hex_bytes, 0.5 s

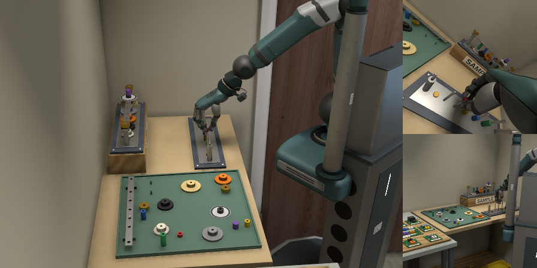R 20 759 1380, 0 100 0, -100 0 5, 5, tips 15 36 125, 24 56 125, 7 57 125. Base. Camera 1641, 0 49 87, 100 0 0

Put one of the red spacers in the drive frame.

805803A78800800800FFF7FF7EF8007FF80D809800800800800800800
